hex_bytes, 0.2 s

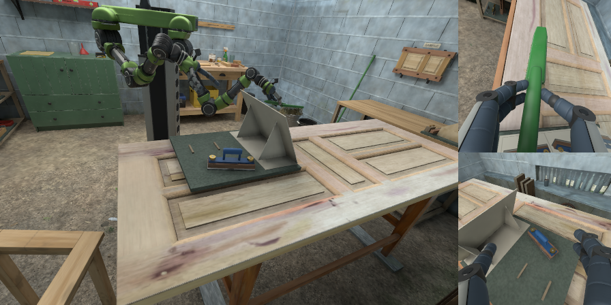R -70 220 929, 71 57 -40, -49 0 -87, 124, tips 0 -71 146, 12 70 147, -12 70 146. L 341 367 1272, 68 73 3, 34 -28 -90, 16, tips 0 15 143, 12 -17 146, -12 -18 146. Base. Camera 1373, 5 51 86, 100 -10 0

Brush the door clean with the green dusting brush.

80080080080080080003F80080080080080080080080080084E8FF5797038027FFFE4800800800800800800800800800800800800
